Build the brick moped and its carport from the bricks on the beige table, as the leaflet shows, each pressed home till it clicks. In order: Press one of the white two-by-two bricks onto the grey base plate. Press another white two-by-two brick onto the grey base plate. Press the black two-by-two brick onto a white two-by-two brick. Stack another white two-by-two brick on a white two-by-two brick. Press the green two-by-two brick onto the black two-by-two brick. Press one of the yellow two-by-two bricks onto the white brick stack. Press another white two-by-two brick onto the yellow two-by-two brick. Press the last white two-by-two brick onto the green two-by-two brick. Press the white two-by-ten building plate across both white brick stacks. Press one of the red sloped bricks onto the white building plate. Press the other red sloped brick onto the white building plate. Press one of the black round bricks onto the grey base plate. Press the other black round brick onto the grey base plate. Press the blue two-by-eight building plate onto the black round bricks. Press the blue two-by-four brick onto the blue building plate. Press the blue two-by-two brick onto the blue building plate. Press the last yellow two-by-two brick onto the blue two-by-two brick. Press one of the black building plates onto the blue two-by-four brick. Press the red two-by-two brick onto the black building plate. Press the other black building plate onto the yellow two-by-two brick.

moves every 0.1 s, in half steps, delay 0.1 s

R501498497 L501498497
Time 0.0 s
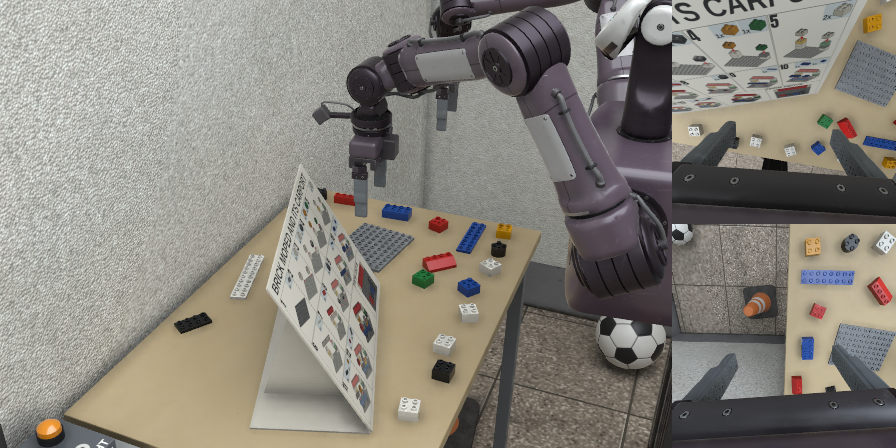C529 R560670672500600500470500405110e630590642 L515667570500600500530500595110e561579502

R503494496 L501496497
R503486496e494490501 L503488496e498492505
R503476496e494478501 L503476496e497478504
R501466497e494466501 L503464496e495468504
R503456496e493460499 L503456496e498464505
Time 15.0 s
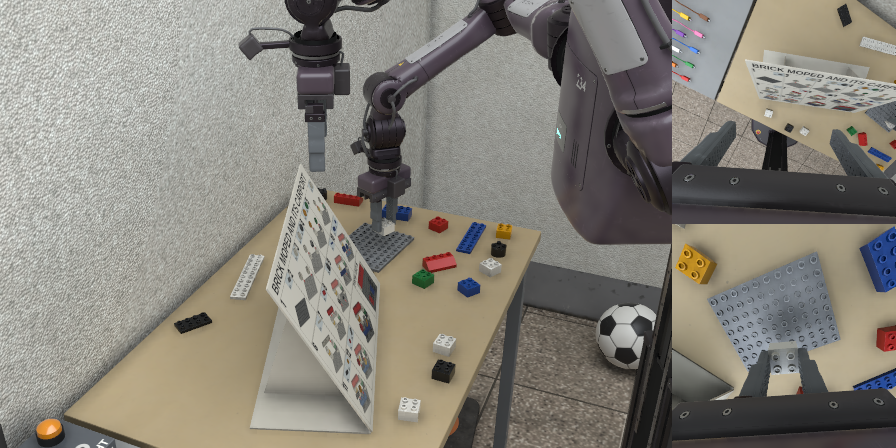C529 R522712630500600500570500571030e582599639 L494618513500600500500500600110e559531462

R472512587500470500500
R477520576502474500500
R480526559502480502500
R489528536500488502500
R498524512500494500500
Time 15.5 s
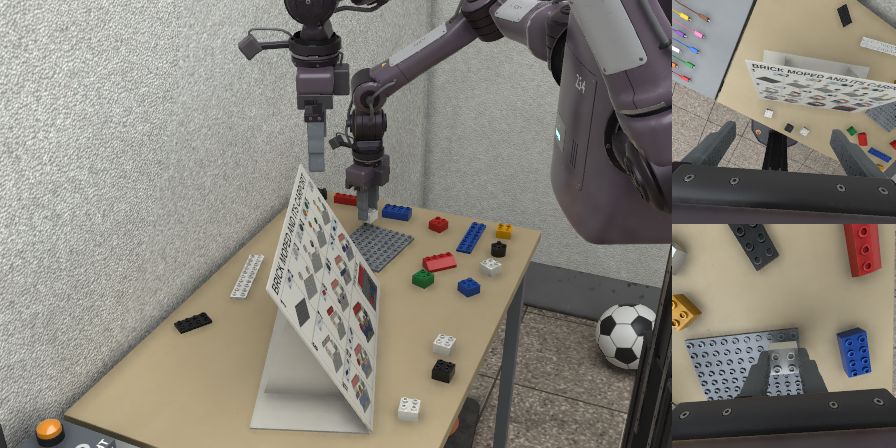C529 R515718649500600499553500585030e573602637 L494618513500600500500500600110e559531461

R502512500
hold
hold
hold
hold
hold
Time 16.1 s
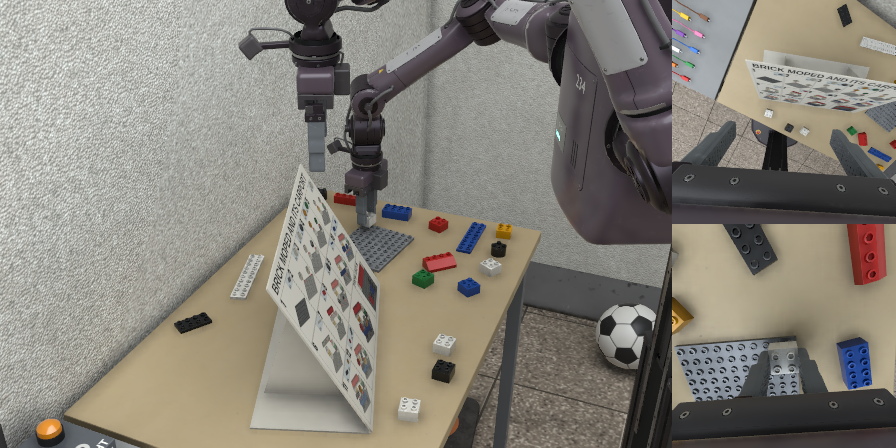C529 R515720649500600500553500585030e572603636 L494618513500600500500500600110e559531461

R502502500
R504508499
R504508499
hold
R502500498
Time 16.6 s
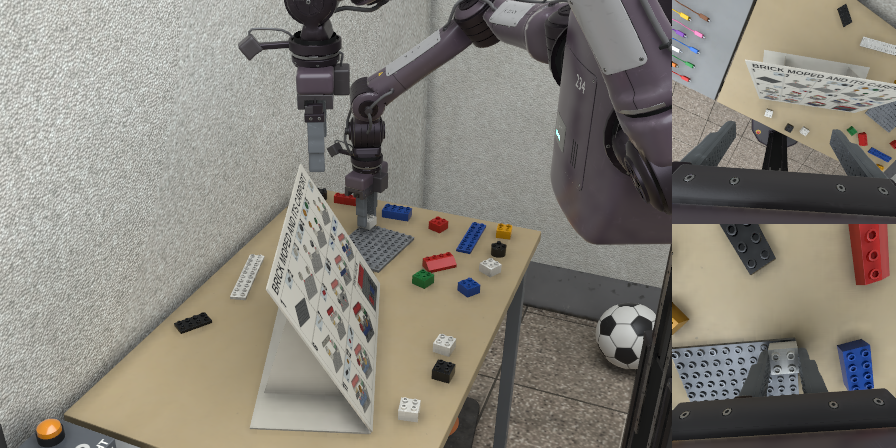C529 R515722650500600500553500585030e571603636 L494618513500600500500500600110e559531462

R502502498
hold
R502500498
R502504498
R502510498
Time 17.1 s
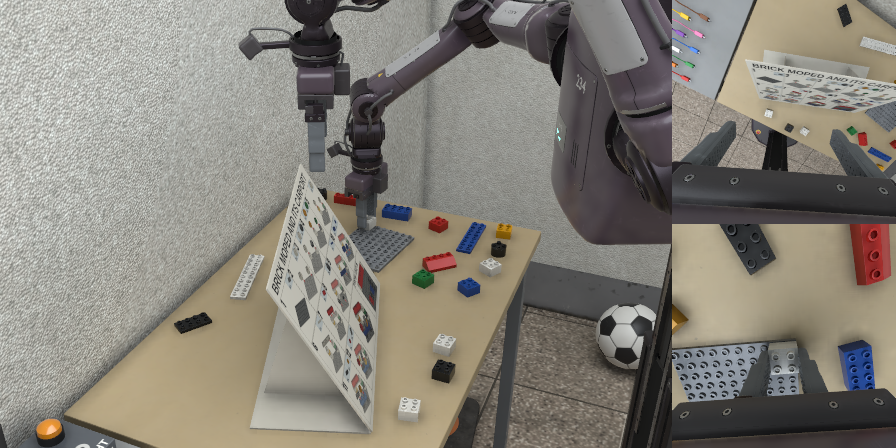C529 R515722650500600500553500585030e571604635 L494618513500600500500500600110e559531462

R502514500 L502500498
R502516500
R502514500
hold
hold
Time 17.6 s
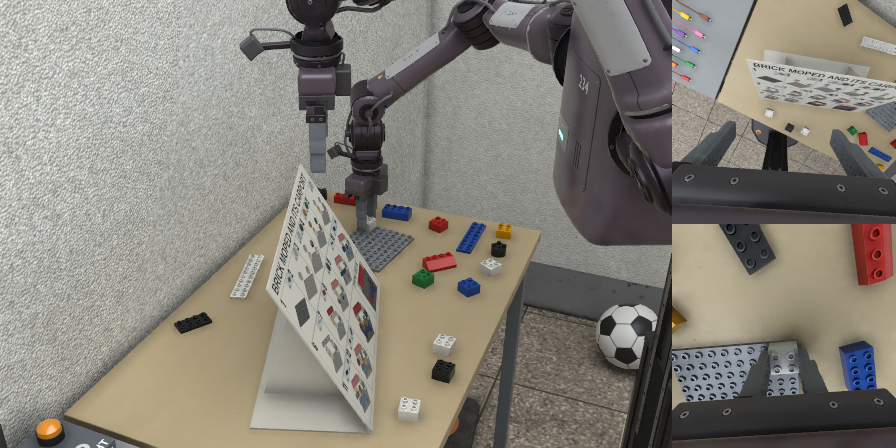C529 R515723650500600500553500585030e570604635 L494618512500600500500500600110e559531462

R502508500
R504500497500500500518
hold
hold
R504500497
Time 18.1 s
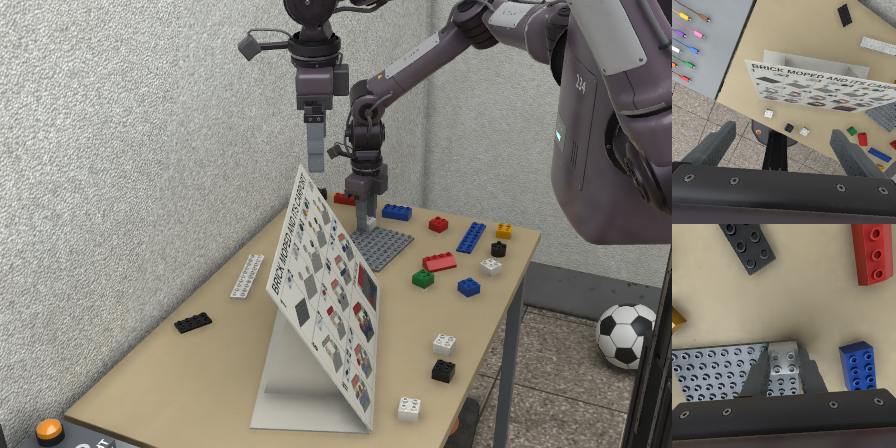C529 R515723650500600500553500585036e571604635 L494618513500600500500500600110e559531462

hold
R502496498
R502492498
R502476498
R507462495
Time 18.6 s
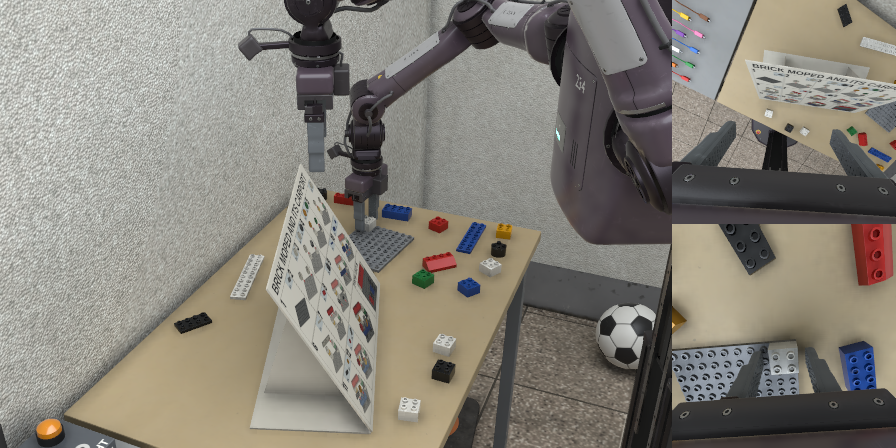C529 R515721650500600500553500585048e572603636 L494618513500600500500500600110e559531461

R524458482500502502500
R544462467500508500500
R568470452500512500500
R583476442500514500500
R588482437500514500500
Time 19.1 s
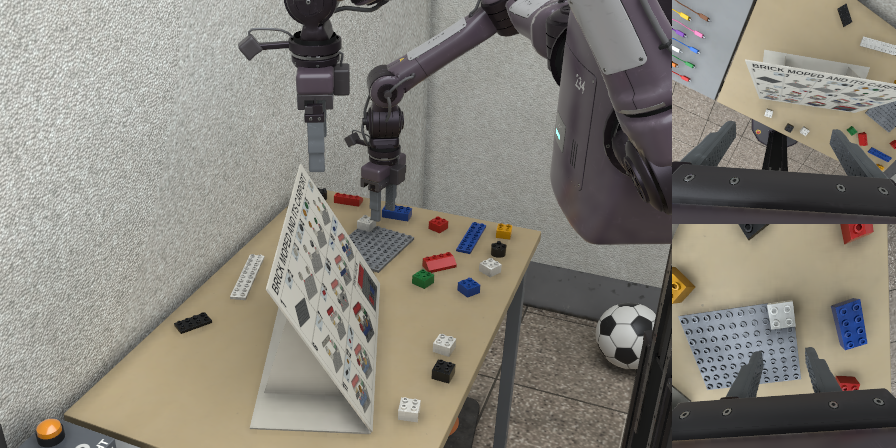C529 R529712640500600500559500580048e590598640 L494618513500600500500500600110e559531461

R590488435500514500500
R590492435500516500500
R590494435500516498500e568496494
R590496435498514498500e566496493
R590500435498514500500e565494491
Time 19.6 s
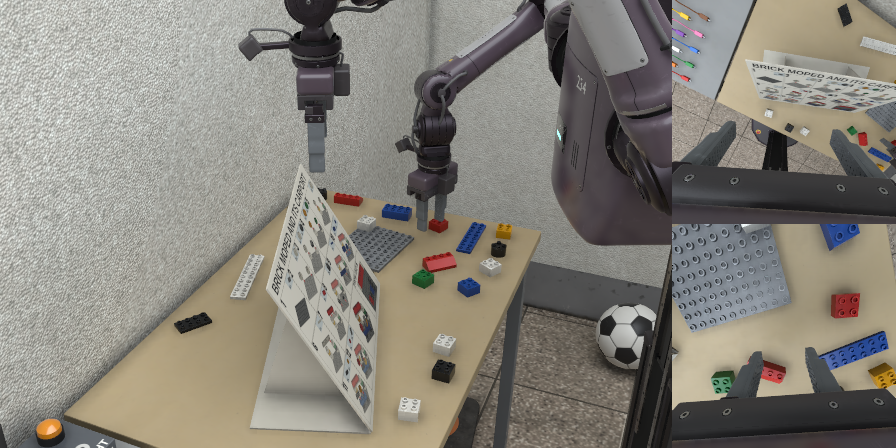C529 R553710622500600500570500571048e610596640 L494618513500600500500500600110e559531462

R590504435500516500500e553490490
R588508435500516500500e545488490
R581514442500514500500e523482495
R566518452500510500500e498478500
R544524469500506500500e477482505
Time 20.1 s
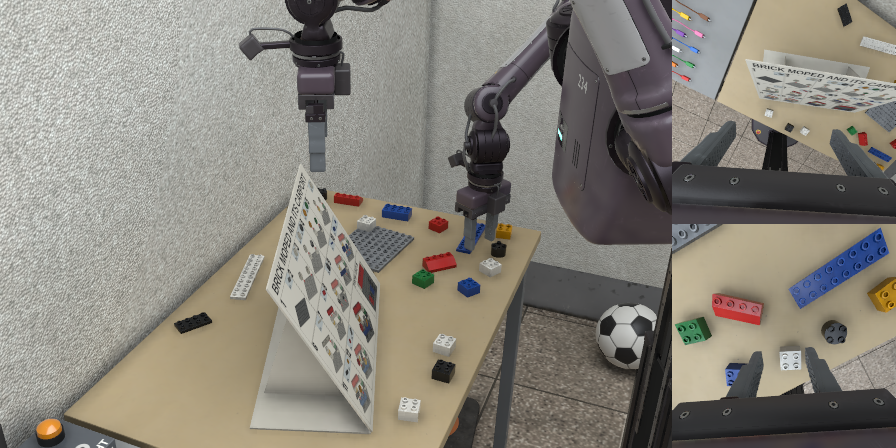C529 R575714606500600501579500561048e620592637 L494618512500600500500500600110e559531462

R522524485e467494509
R507514493e479498505
hold
hold
R504498497
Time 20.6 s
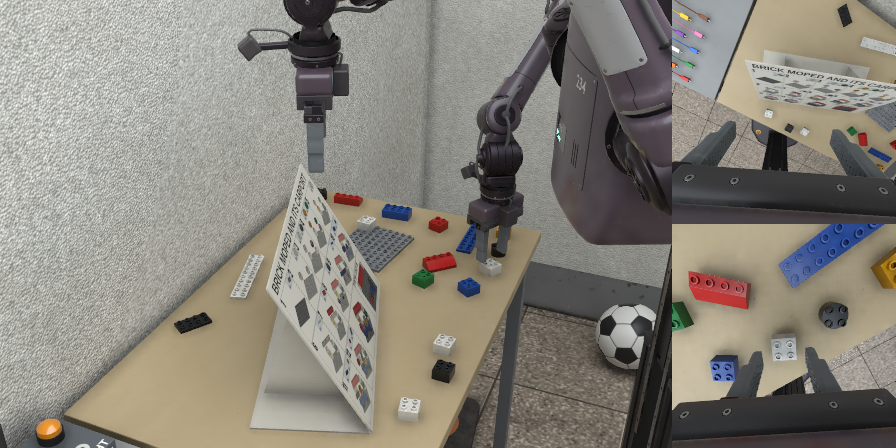C529 R577717605500600500580500560048e616591639 L494618513500600500500500600110e559531462

R504502497500502500500
R500516500
R500528500e457508508
R500530500
R502526498
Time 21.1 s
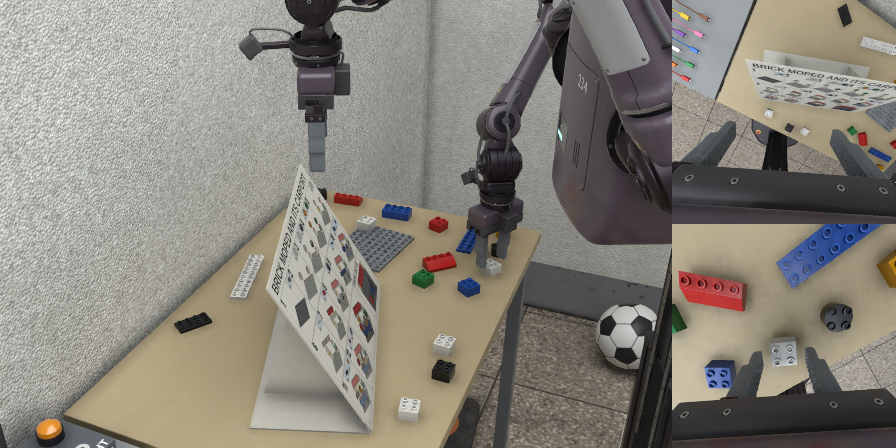C529 R577722605500600500580500560048e609592640 L494618513500600500500500600110e559531462

R502514498
hold
hold
R502498498500500500460
R502500500500500500460
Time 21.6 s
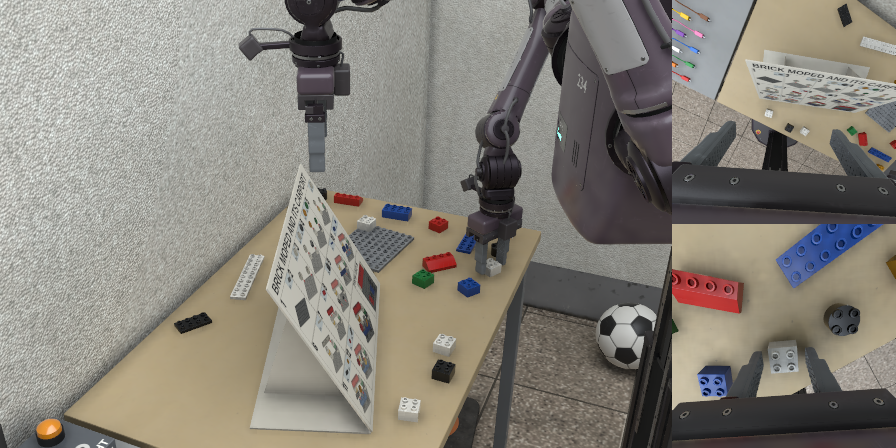C529 R577724605500600500580500560048e607593640 L494618513500600500500500600110e559531462

R500500500500500500460
R502498498
R502498498500500500464
hold
R502496498
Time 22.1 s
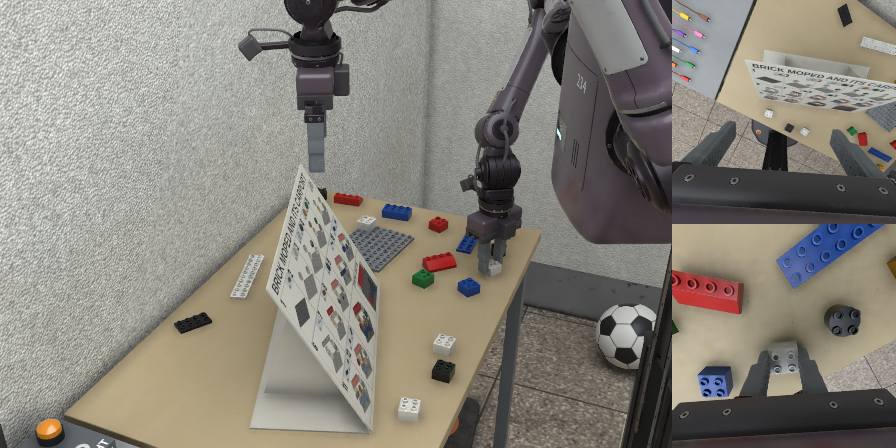C529 R577724605500600500580500560031e607593640 L494618513500600500500500600110e559531462

R494480499
R482462503500498500500
R453458509500492500500
R425460515500488500500
R406468520500488500500
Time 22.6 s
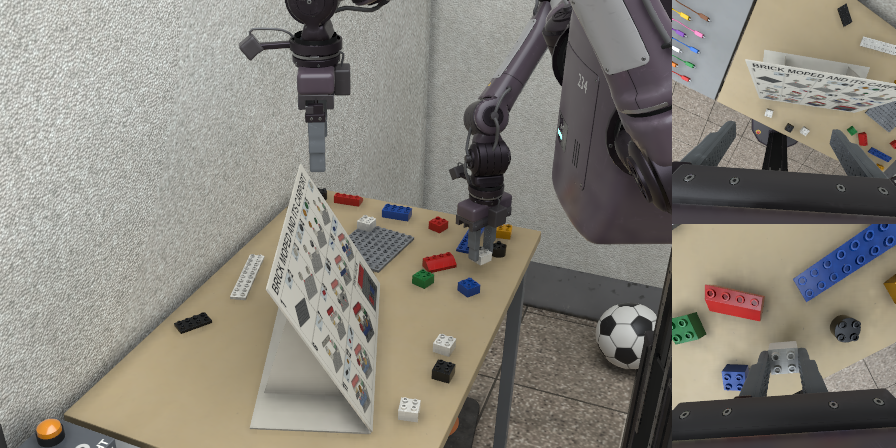C529 R567716607500600500577500564030e609592640 L494618513500600500500500600110e559531462

R398476521500486500500
R396482521500486500500
R398486521502486500500
R400490520502486502500
R400492520500486502500
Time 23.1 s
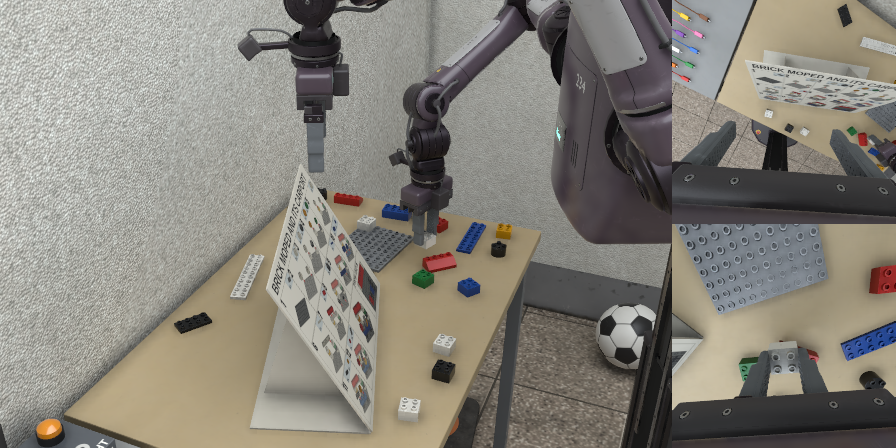C529 R538712613500600500568500573030e592598641 L494618513500600500500500600110e559531462

R398496521500486500500
R396500521500486500500
R398506521502486502500e414518476
R400510520502486502500
R410518519500486502500
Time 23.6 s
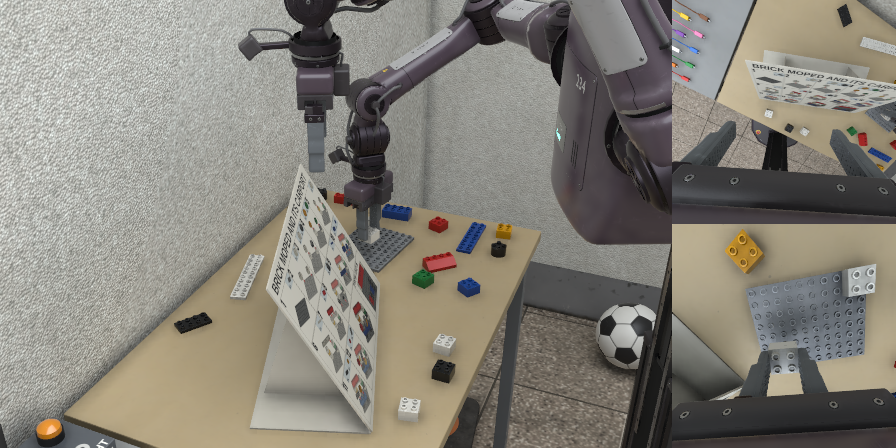C529 R510713620500600500557500582030e571604635 L494618513500600500500500600110e559531462

R427526514500490500500
R457528510500494502500
R484526504
R500516502
R504504499502500500500
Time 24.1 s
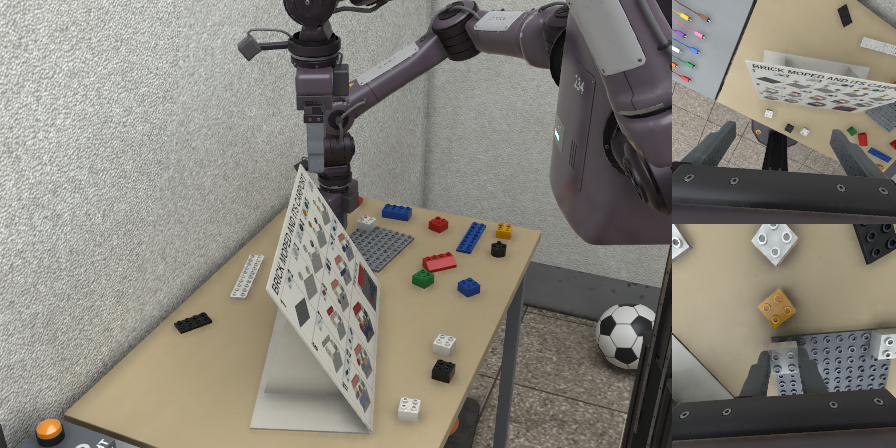C529 R498720622500600499553501585030e560608630 L494618513500600500500500600110e559531461

hold
hold
R502502498
R502506498
R502506498
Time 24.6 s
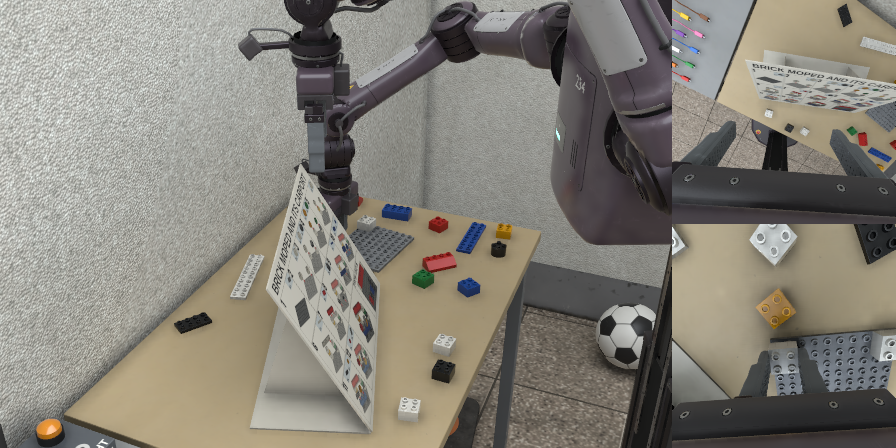C529 R498721623500600500553500585030e560609629 L494618513500600500500500600110e559531462

R504504497
R504502497
R502500498
R502500498
R502502498
R502506498
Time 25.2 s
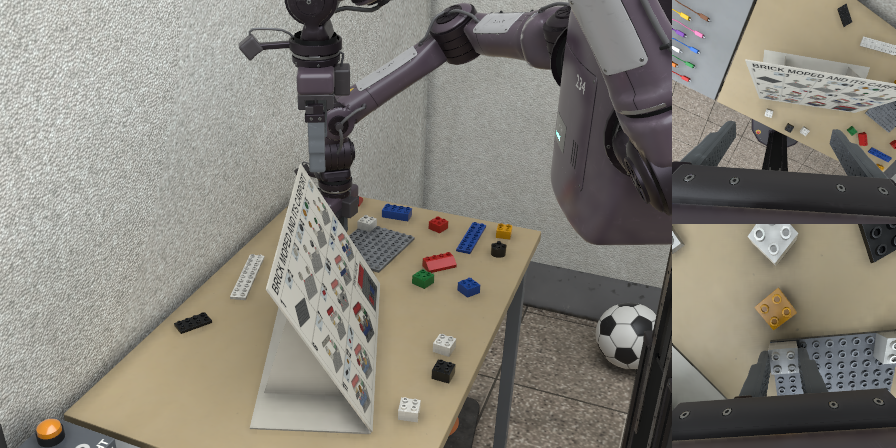C529 R499722622500600500553500585030e559609629 L494618513500600500500500600110e559531462

R502510498
R502514498
R502518498
hold
hold
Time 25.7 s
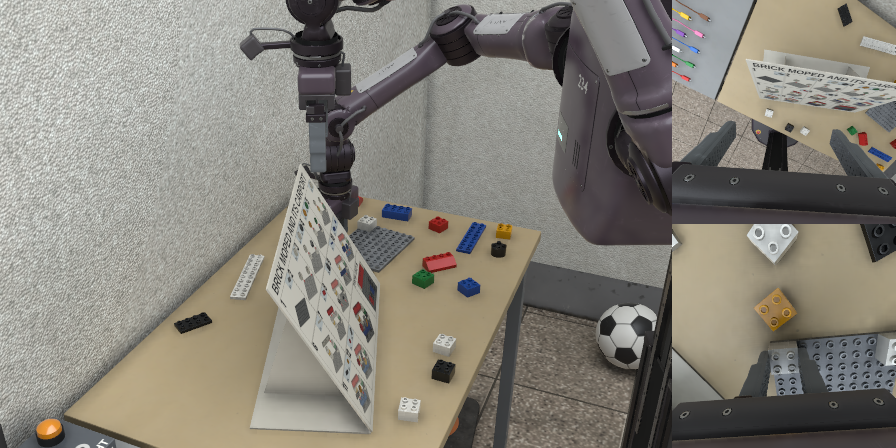C529 R499723622500600500553500585030e559610628 L495618512500600500500500600110e559531462

hold
R502508498
R502500498500498500518
hold
hold
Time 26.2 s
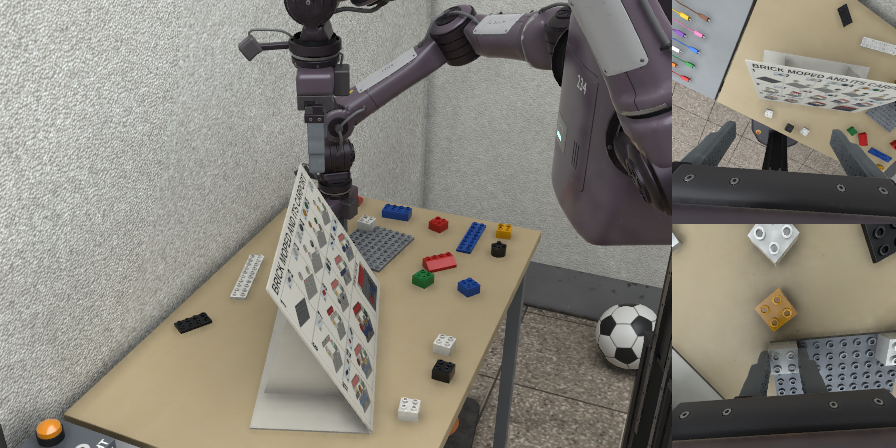C529 R498723623500600500552500585030e559610628 L494618513500600500500500600110e559531462

hold
R504498497
hold
R502494500
R502480500
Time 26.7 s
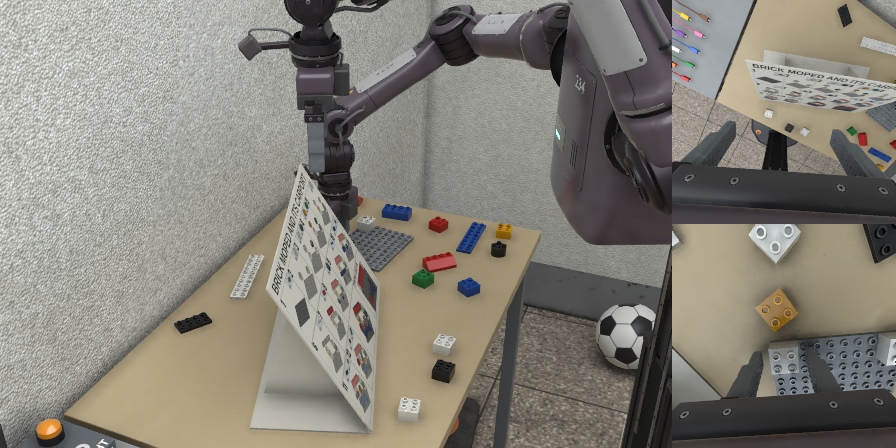C529 R498723622500600500552500585048e559610629 L494618513500600500500500600110e559531461

R505464495
R522462485
R545470473
R565476458
R581478446500498500500
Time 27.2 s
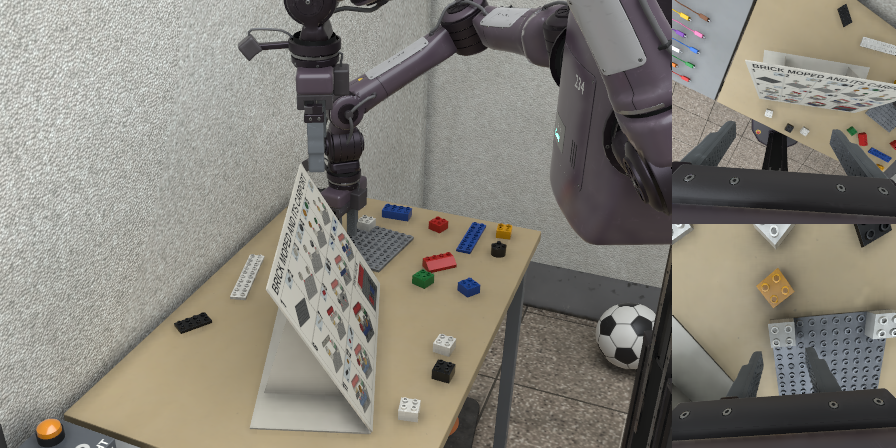C529 R507715617500600500552500585048e568605634 L494618513500600500500500600110e559531461

R584484437500496500500
R581488432
R576490426498498500500
R574490423498496500500
R567492418e498496500
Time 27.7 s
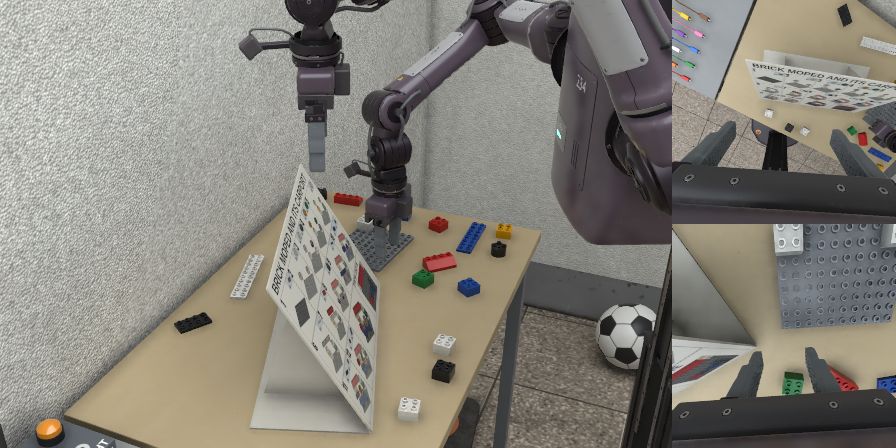C529 R528711598499600500549500587048e578603638 L494618513500600500500500600110e559531462

R564494414500498498500e481504493
R556494409500496498500
R549496406
R541498403500498500500
R536500402500496500500
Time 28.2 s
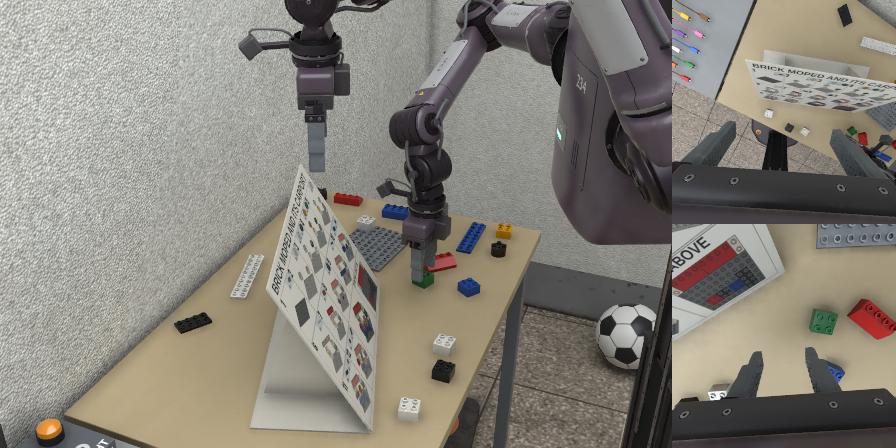C529 R542710573500600500547500588048e569608634 L494618513500600500500500600110e559531462

R528500399
R521500396500498500500e409536432
R513502395500498500500
R507504396500496500500
R503506393e418528397
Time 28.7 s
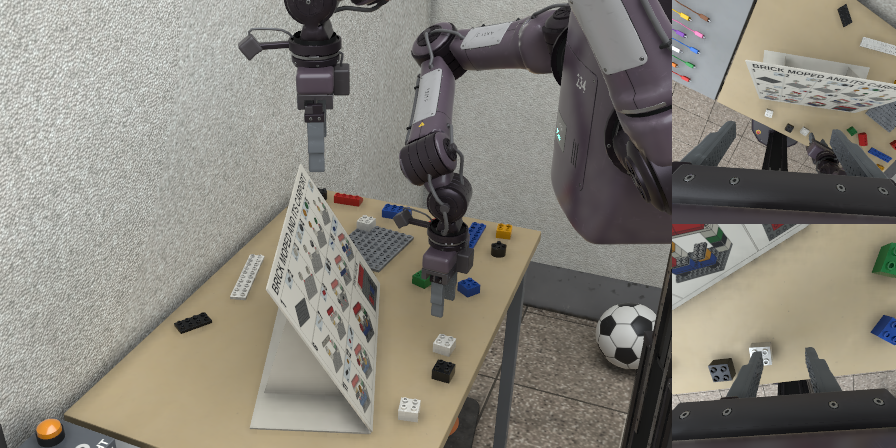C529 R547711545500600500545500590048e546618615 L494618513500600500500500600110e559531462

R497508395500498500500e421510388
R493512408500498500500e436496394
R493516422500498500500e457498413
R495518448e480506444
R499518476
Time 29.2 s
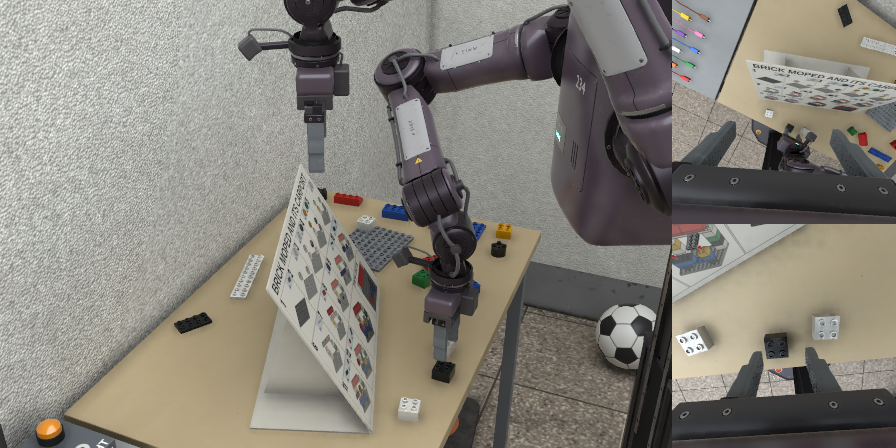C529 R545715523500600500543500590048e531620590 L494618512500600500500500600110e559531462

R501512494
hold
hold
hold
R502514498
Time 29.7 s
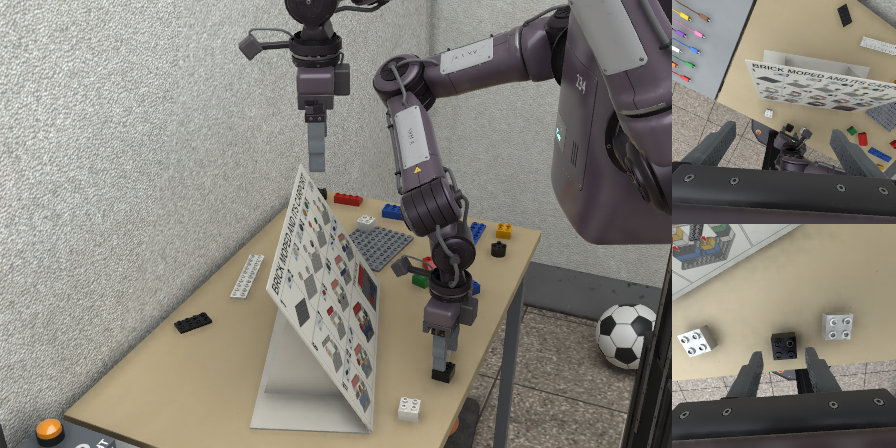C529 R545717522500600500543500590048e531621589 L494618513500600500500500600110e559531462

R500530500
R500534502
R502528502
R502514500
hold
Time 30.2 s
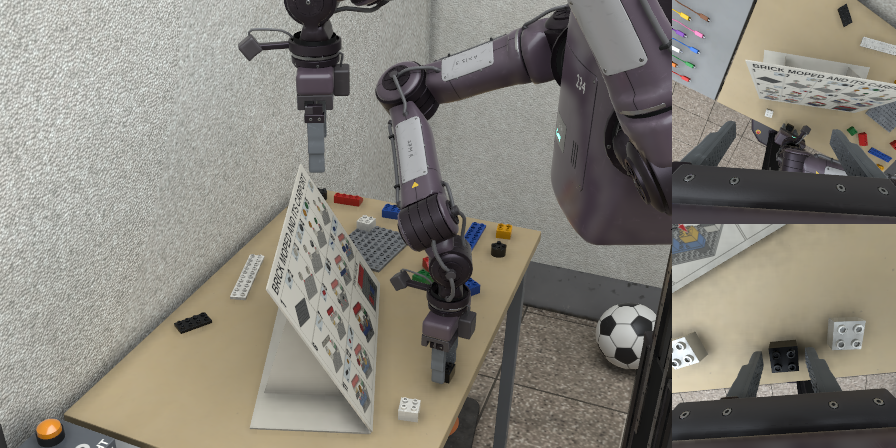C529 R544724522500600500543500590048e532624589 L494618513500600500500500600110e559531462

hold
R502498500500500500460
R502500500500500500460
R502500500500500500460
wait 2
R502498498500500502460
